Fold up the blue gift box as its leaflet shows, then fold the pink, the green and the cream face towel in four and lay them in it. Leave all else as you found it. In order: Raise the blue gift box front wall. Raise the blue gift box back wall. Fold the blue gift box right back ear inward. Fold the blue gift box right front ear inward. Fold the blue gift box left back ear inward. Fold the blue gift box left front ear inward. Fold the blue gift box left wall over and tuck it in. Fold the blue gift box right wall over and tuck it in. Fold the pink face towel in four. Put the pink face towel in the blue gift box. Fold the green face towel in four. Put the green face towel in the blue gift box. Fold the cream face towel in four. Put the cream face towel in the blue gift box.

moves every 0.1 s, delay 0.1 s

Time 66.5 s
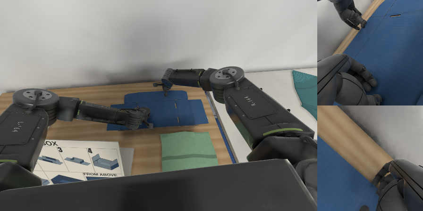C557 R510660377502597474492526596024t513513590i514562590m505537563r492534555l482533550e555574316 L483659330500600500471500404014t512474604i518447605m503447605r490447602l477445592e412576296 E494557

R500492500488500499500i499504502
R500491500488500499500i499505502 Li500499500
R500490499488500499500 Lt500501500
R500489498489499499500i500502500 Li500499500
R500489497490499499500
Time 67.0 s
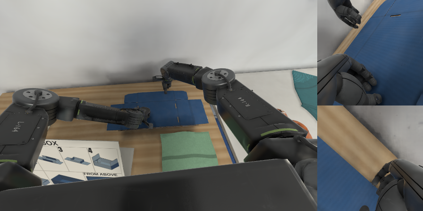C557 R510656377504591459492541591025t513513591i513564591m505537563r492534555l482533550e547575316 L483659330500600500471500404014t513473605i518446606m503447605r490447602l477445592e412576296 E494557

R500488496491500499500 Li500500501
R500488495491500499500 Li500501501
R500488493492500499500
R501488492493500499500
R501488492494500499500
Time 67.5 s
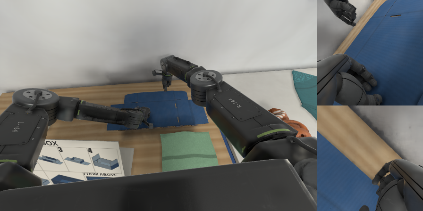C557 R510651375505584445493555583026t513513591i513566591m505537563r492534555l482533550e537575314 L483659330500600500471500404015t513475605i518447606m503447605r490447602l477445592e412576296 E494557

R502490492495500500500
R501492493 Li500500499
Lt500499499
hold
Li500501500
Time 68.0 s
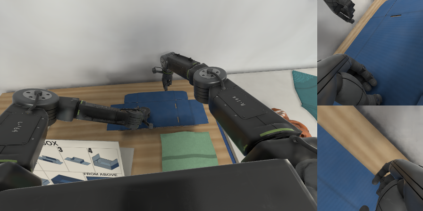C557 R510647372505580440493560580026t513513591i513566591m505537563r492534555l482533550e540573316 L483659330501600500471500404014t513474605i518447605m503447605r490447602l477445592e412576296 E494557

hold
Lt500498500
Li500501500
hold
R501500498 Lt499497500i500502500
R501500497
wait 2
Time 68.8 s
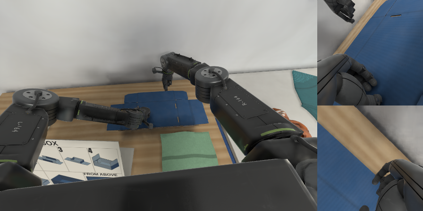C557 R510647372505580440493560580026t513513591i513566591m505537563r492534555l482533550e541573316 L483659330501600500471500404014t513474604i518447606m503448605r490447602l477445592e412576296 E494557

Lt499497500
hold
Li500503500
L499505499
R501501501503500500500 L500502500t499497499i500503499
R501503503506500500500 L502498500500501501500
R501505505510500501500 L506495500500502501500
R501507506512501501500 L510491501500503500500i500500499
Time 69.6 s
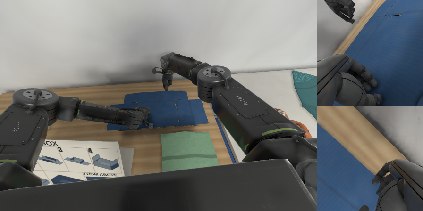C557 R511648372505582442493558581026t513513591i513566591m505537563r492534555l482533550e544572316 L483659330500600500471500404012t512473604i518449605m503448605r490447602l477445592e412576296 E494557

R501509505515501501500 L515492501t501501500i500498500
R500511505516501501500 L518495501t501502500
R500513505516500502500e515499500 L520498501e518501508
R500515505516500502500 L520500500e518501508
R500516503515500502500 L520500500
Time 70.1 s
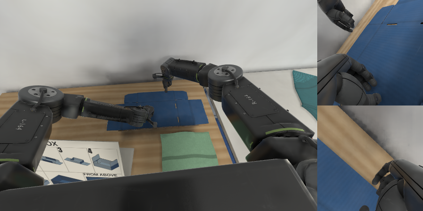C557 R511652376504591458493542591026t513513591i513566591m505537563r492534555l482533550e553572316 L488657330500600500468500405012t513473604i518448605m503448605r490447602l477445592e416575298 E494557

R500517502514500502500 L518501500
R500517501513500501500 L514503500
R500516500511500501500 L510506499
R500513499507500501500 L505507500
R500509498 L503506499
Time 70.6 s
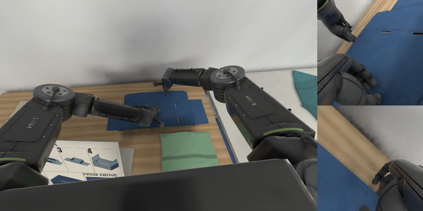C557 R510660378502598480492520598026t513513591i513566591m505537563r492534555l482533550e556573316 L496658331500600499469499405013t513473604i518448605m503448605r490447602l477445592e422577300 E494557

R500506497 L501505500
R500504496 L500505499
Li500500501
R501502497 L500506499t500500501
R501502498
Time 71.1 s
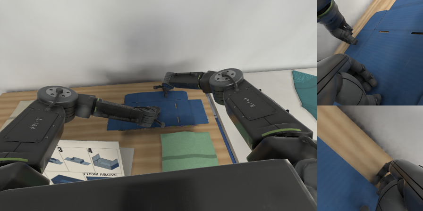C557 R510663378501598483492517598026t513513591i513566591m505537563r492534555l482533550e556575316 L497659331500600500468500405013t512473604i518448605m503448605r490447602l477445592e424578300 E494557

hold
Ri499500501 Li500498500
hold
Ri499500502 Lt501500500
hold
Rt500505500i500496501
Ri501495501
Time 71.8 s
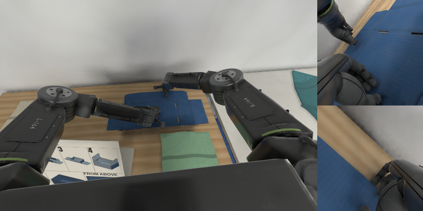C557 R510663378501599483492517598025t513513591i513565591m505537563r492534555l482533550e556575316 L497659332500600499468500405013t512473604i517448605m503448605r490447602l477445592e424578301 E494557

Ri500500501
Ri500501500 Li501498501
Rt501501500
Rt501501500 Lt502501501
Rt501503500
hold
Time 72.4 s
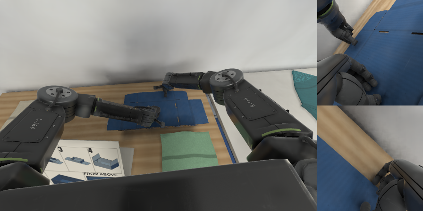C557 R510663378501599483492517598020t514518591i514565590m505537563r492534555l482533550e556575316 L497659332500600500468500405013t512473604i518448605m503448605r490447602l477445592e424578301 E494557

Rt500503500
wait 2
Rt500501500 Li500497501
hold
Rt500498500i500499501m500500499
Rt500499499i500497500m500500497r500500498l500500498
Li500497501
Rt500501499i500497500m500500497r500500497
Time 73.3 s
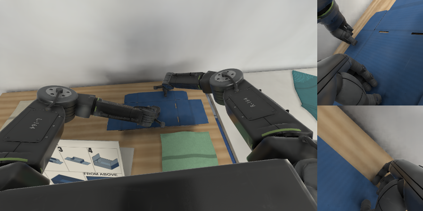C557 R510663378501599483492517598017t514521590i514564590m505537562r492534555l482533549e556575316 L497659332500600499468500405013t512473605i518448605m503448605r490447602l477445592e424578301 E494557

Rm500500497l501500498 Lt502501500
Rr500500498
Rm500500497r500500498l501500498 Lt503501500
Li500496501
Rr500501498l500501499
Rl500501499 Li500495501
Lt503500501
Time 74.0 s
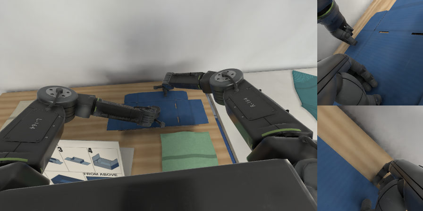C557 R510663378501599483492517598016t514522589i514564590m505537556r492534550l482534545e556575316 L497659332500600500468500405013t512474604i518449605m503448605r490447602l477445592e424578301 E494557

Ri500497500
Lt503500501i500495501
hold
hold
hold
hold
hold
Lt504501500
hold
hold
hold
Li500495501
Lt504501501
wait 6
Li500497501
hold
hold
hold
hold
hold
Li500497501
hold
hold
Li500497501
hold
hold
Lt504501500
hold
hold
hold
R501501497
R501501496
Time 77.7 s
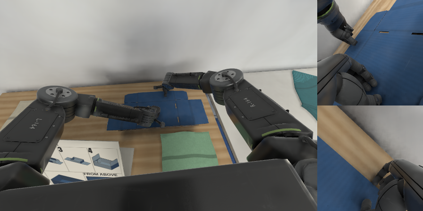C557 R510663378501599483492517598016t514522589i514564590m505537556r492534550l482534545e556575316 L497659332500600500468500405014t512474604i518448605m503448605r490447602l477445592e424578300 E494557

R501501495
hold
R501501496
R501500496 Lt504500500
R501499496
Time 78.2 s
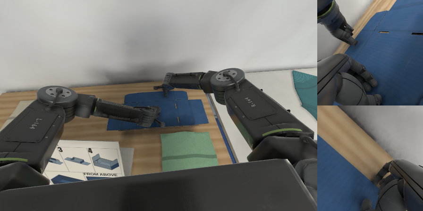C557 R510663377501599483492517598017t514522589i513566591m505537556r492534550l482534545e557575316 L497659331501600500468500405014t513474604i518448605m503448605r490447602l477445592e424578300 E494557

R501498496 Lt504499500
R501497497498500500500
R500495498497500500500 Lt504499501i500495501
R500495498497500500500 Lt504498501
R500495498497500499500
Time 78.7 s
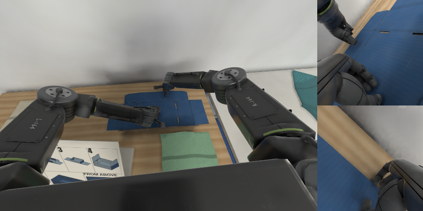C557 R511662377501598481492519598017t514522589i513567591m505537556r492534550l482534545e557574316 L497659331501600500468500405014t513474604i518449605m503448605r490447602l477445592e424578300 E494557

R500495498497500499500 Lt503499500
R500496498497500500500
hold
hold
hold
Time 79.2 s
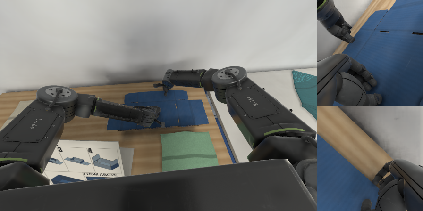C557 R511660377502597478492522597017t514522589i513567592m505537556r492534550l482534545e557574316 L497659331500600499468500405014t513474605i518447605m503448605r490447602l477445592e424578300 E494557

Lt502499500
Li501497501
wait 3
Lt501498500
hold
Li500497501
hold
hold
R500498498498500500500 Lt500498499i500498500
R500496498496500499500
R500494498495500499500
R500493498494500499500
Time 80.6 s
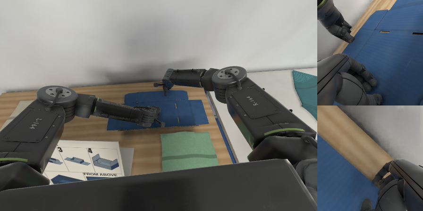C557 R511659377502597476492524597017t514522589i513567592m505537556r492534550l482534545e557573316 L497659331500600500468500405014t513474604i518447605m503448605r490447602l477445592e424578300 E494557

R500493497494500500500 Lt500497500
R500493497494500500500 Li500498501
R500493498494500500500t500501500i500498500
R500493499494500500500t500499501i500499501m500500507r500499506l500498505
R500493499494500500500t500502501i500496501
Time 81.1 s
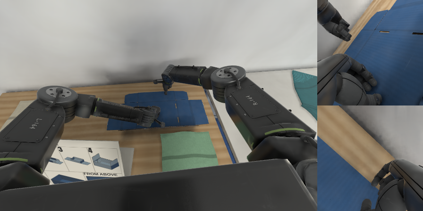C557 R511657376503595468493532594014t514522589i514561590m505537556r492534550l482534545e555573317 L497659332500600500468500405014t513474604i517447605m503447605r490447602l477445592e424578301 E494557

R500494498494500499500l500499504 Lt500497500i500499501
R500494498495500499500t500503500i500495500
R500494498495500499500i500495500
R501494498495500500500i500495500
R501494498496500500500t500496500i501495500
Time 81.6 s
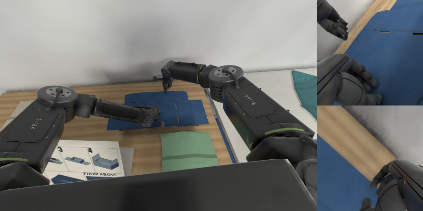C557 R511654375503592460493540591009t514525590i514556591m505537563r492533556l482533550e553573317 L497659332500600500468500405013t513474605i517448606m503447605r490447602l477445592e424578301 E494557

Rt500496500i501495500 Lt499497499
Ri501495500
R500499499i500495500
Ri500495500 Li501498500
Ri500495500
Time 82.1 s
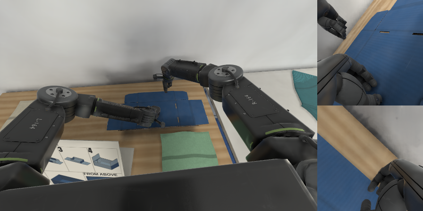C557 R511652375503590457493543590009t514521590i516548592m505537563r492533556l482533550e553572317 L497659332501600500468500405014t513474605i517448606m503447605r490447602l477445592e424578301 E494557

Ri501495499 Lt499496499
Rt500503500i500498499m500500499r500500499
Rt500502500i500498499m500500499r499500500
R500500501t500505500i500499500m499500500
Rt500505500m500500501 Li501499500
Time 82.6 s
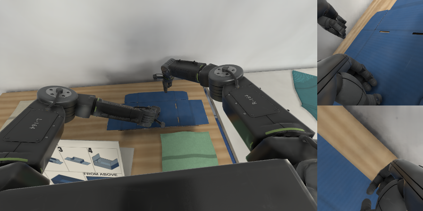C557 R511652374503590457493543590004t514523590i516543591m505537562r492533555l482533550e553572317 L497659331500600500469500405014t513474604i518447605m503447605r490447602l477445592e424578301 E494557

hold
R501500500t500505500
Rt500505500 Li500500501
Rt500505500r501500500
Rt500505500
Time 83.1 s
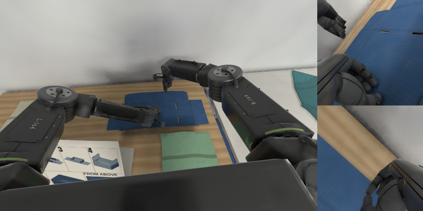C557 R511652375503590457493543590000t514530591i516543591m505536563r491533555l482533550e552572317 L497659331500600499468500405013t513473604i518447605m503447605r490447602l477445592e424578301 E494557

R500501500501500500500t500496500i499509500 Lt499496500
R500502501504500500500t500490501i498514500 Li499499500
R500503502507500500500t500484501i498518500
R500504502510500501500t499485501i498516500e509495502
R501505503512501501500t499489500
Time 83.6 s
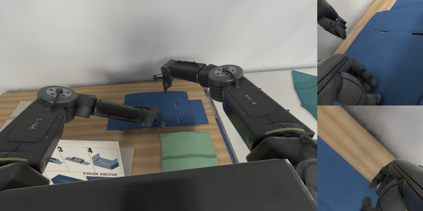C557 R511653375503592460493540591010t514524591i514555592m505537563r492533555l482533550e553572317 L497659331501600500468500405012t512473605i518447605m503447605r490447602l477445592e424578301 E494557

R501506503513501501500t499494499
R500507503513500501500 Lt500498499
R500506503514500501500
R500506503514500501500 Li500501500
R500506503513500502500
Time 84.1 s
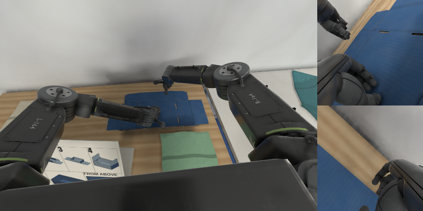C557 R511656378502598478493522597026t513513591i513566591m505537563r492533555l482533550e558570317 L497659331500600499468500405013t512473604i517448605m503447605r490447602l477445592e424578301 E494557

R500506502512500502500 Lt500498500
R500506502510500501500
R500504501508501501500 Li501500501
hold
R500501500502500500500 Lt501498499
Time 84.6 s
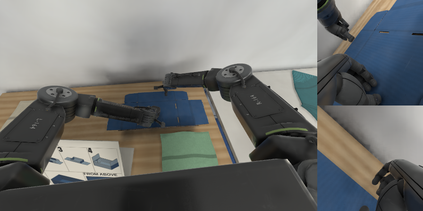C557 R511658379500600495493505600026t513513591i513566591m505537563r492533555l482533550e560572317 L497659331500600500468500405013t512473605i517448605m503447605r490447602l477445592e424578301 E494557

Lt500498499i500499500
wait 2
Lt500499500i500498500
Li500497500
R499499499 Li500497501
Lt500500501m500501501
Lt500501501
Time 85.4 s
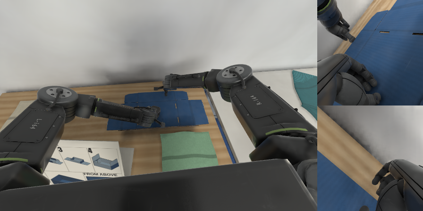C557 R511658379500600497493503600026t513513591i513566591m505537563r492533555l482533550e560572316 L497659332500600500468500405011t513472604i518448605m503447605r490447602l477445592e424578300 E494557

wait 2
Rt502501502m500499500 Lt500502501m500502500
Rt501500502m500500502 Li499497501
Rt501497502 Lt500503501
Rt501496501
Rt501496501m499501502
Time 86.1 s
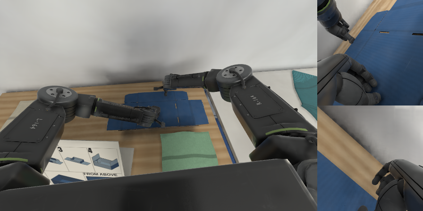C557 R510658379500600497493503600027t514512593i513566591m505536564r492533555l482533550e560572316 L497659332500600500468500405010t512471604i517448605m503449605r490447602l477445592e424578301 E494557

Rt501497501 Lt501504500
Rt501497501 Li500496500m500499500
Rt501497501m500501502 Lt501505500
Rt501497501 L498506498500500501500t501505501
Rt501497501 Lm500498501
Rt501497501m500501502 Li501496502
Rt501497501
Rt501497501m500501502 Lt501506502m499498501
Rt501497501m500501502 L498506498m499498501
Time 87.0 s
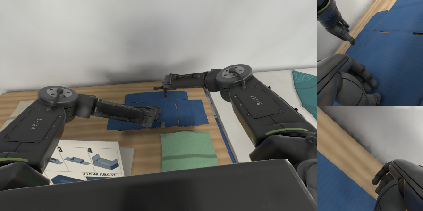C557 R511658379500600497493503600037t517503596i513566591m504539569r492533555l482533550e560572316 L497659332500600500468501405011t513473604i518449605m503449605r490447602l477445592e424578300 E494557

Rt502492502m500502504 Lt501506502m499497501
Rt502492501m500502504
Rt502492501m500502504 Li500495501m500498501
Rt502494501m500503504 Lt500507502
Rt502495501m500503504
Rt502496501m500503504 Lt500508502m501498501
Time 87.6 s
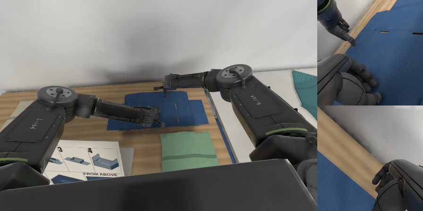C557 R511658379500600497493503600048t520493598i513566591m505541574r492533555l482533550e560572316 L497659332500600500468500405011t513472604i518448605m503448605r490447602l477445592e424578300 E494557

Rt502496500m499503504 Li499496501
Rt502496500m499503504 Lt500509501
Rt502496500m499504504
Rt502497500m499504504 Lt499509501i500497501m500499500
Rt502497500m499504504 Li500497501
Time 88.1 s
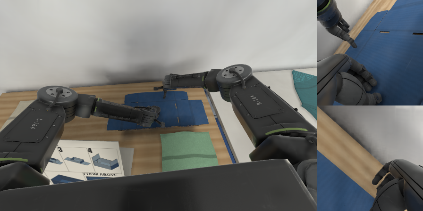C557 R510658379500600497493503600057t523487599i513566591m504546581r492533555l482533550e560572316 L497659332500600500468500405013t513473604i517447605m504448605r490447602l477445592e424578300 E494557

Rt502497500m500504504 Lt499508502
Rt502497500m501497501
Rt502497500m501497501
Rt502496499m500505503 Lt499509501m500501500
Rt502496499m500505504 Li501498501
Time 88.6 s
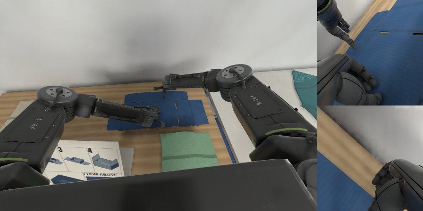C557 R510658379500600497493503600062t526482599i513566591m504547585r492533555l482533550e560572316 L497659332500600500468500405013t513473605i517447606m504447605r490447602l477445592e424578300 E494557

Rt502496498
Rt502496498m501505503
Rt502496498m501505503
Rm501505503 Lt498507501i500497500
Rt503497498m500506503
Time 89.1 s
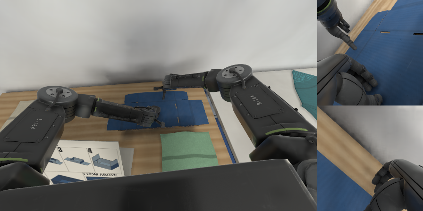C557 R511658379500600497493503600072t529476596i514567592m504554590r492533555l482533550e560572316 L497659332500600501468501405014t513475605i518448606m504448605r490447602l477445592e424578300 E494557

Rt506497497m500506503 Li500497500
Rt508497497m500506503
Rt508498497m501506502
Rt508498496m501506502 Lt498507502m499500500
Rt508496495m501506502
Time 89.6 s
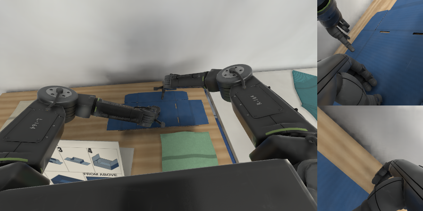C557 R511658379500600497493503600074t538477596i514567592m503562594r492533555l482533550e560572316 L497659332500600500468500405014t513474604i518447605m504448605r490447602l477445592e424578300 E494557

Rt507497495m501506502 Lt497506502
Rt505498497m501507502 Li500499501
Rt506498496m501507501
Rm500507501 Li500501500m501500500
Rt506499496m500507501 Lt498508501
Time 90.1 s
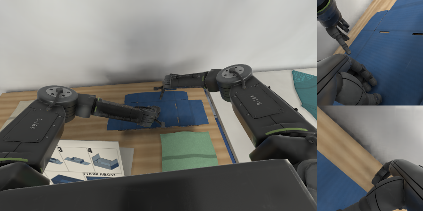C557 R510658379500600497493503600081t548475591i514566591m504572597r492533555l482533550e560572316 L497659332500600500468500405014t513473605i518446606m503448605r490447602l477445592e424578301 E494557

Rt507500496m500507501
Rt507500496m501507500 Lt498507500i500501500
Rm501507500
Rt505500497m501507500 Li500501500
Rt507501496m500507499 Li500501500
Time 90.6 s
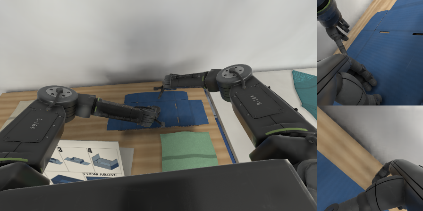C557 R510658379500600497493503600081t558475585i513566591m504582598r492533555l482533550e560572316 L497659332500600500468500405014t512474605i518447606m504448605r490447602l477445592e424578300 E494557

Rt507501495m500507499
Rt507500494m500507499
Rt506500495m500507499 Lt498505501
Rm500507498
Rt504501497m500506499
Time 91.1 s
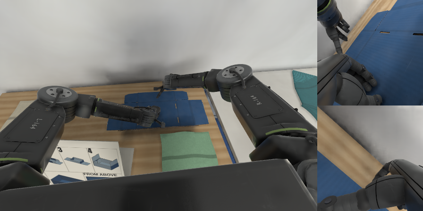C557 R510658379500600497493503600081t568477579i513566591m504593597r492533555l482533550e560572316 L497659332500600501468501405015t512475604i518448605m504448605r490447602l477445592e424578300 E494557

Rt505501495 Lt498504501
Rt506501495m500503500
Rm500503500
Rt503500497 Lt498504501
Rt504498494m500503500 Li500502499
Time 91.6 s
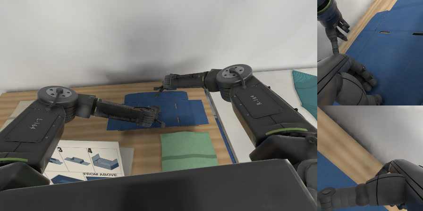C557 R510658379500600497493503600081t576482575i513566591m504600596r492533555l482533550e560572316 L497659332500600500468501405014t512475604i518447606m504448605r490447602l477445592e424578300 E494557

Rt505498493 Lt498503501
Rt505499493m500502500
Rt505498492m500502500
Rt504497491m500502500 Li500499501
Rt504497491m500502500
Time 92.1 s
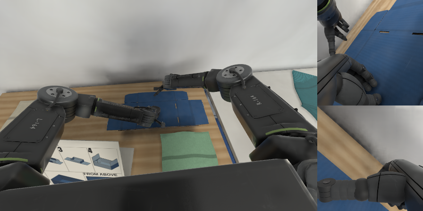C557 R511658379500600497493503600081t583487570i513566591m504604596r492533555l482533550e560572316 L497659331500600500468500405012t513473604i518449605m504447605r490447602l477445592e424578301 E494557

Rt503497491m500502500 Lm499501500
Rt503499495m500502500 Li500499500
Rt503501495m500503500
Li500498500
Rt503499493m500503499 Lm501499500
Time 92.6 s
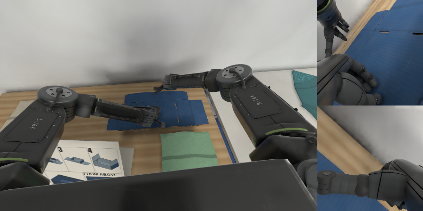C557 R510658379500600497493503600081t590488561i513566591m504608596r492533555l482533550e560572316 L497659331500600500468500405012t512473604i518449605m503448605r490447602l477445592e424578301 E494557

Rt503501494m500503499
Rt503502494
Rt503501493m500502500 Lt499505501
Rt494496508m500500501
Rm500502499
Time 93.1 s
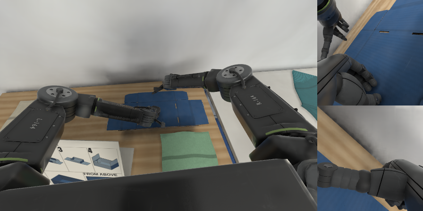C557 R510658379500600497493503600081t594489551i513566591m504612595r492533555l482533550e560572316 L497659331500600500468500405012t513473604i518448605m504448605r490447602l477445592e424578301 E494557

Rt495496508m500503499 Li500499501
Rt495497507 Lt499506501
Rt494496507m500502499
Rm500502499
Rt494495505m500502499 Li500497501
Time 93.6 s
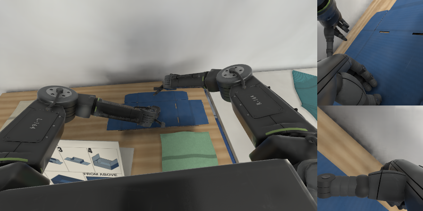C557 R510658379500600497493503600081t586485565i513566591m504615594r492533555l482533550e560572316 L497659332500600500468500405013t513474604i518449605m504448605r490447602l477445592e424578301 E494557

Rt493495504
Rt493494504m500502499 Lt499504501
Rt492494505
Rt490496507m500502499
Li500496500
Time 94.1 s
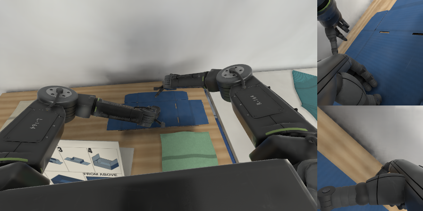C557 R510658379500600497493503600081t576481574i513566591m504618593r492533555l482533550e560572316 L497659332500600500468500405013t513474604i518449605m504447605r490447602l477445592e424578301 E494557

Rt491494503m500502499
Rt490496505
Rt490498506m500502499
R500501499501500500500
R499501499502500500500t496499502m500502499 Li500498501
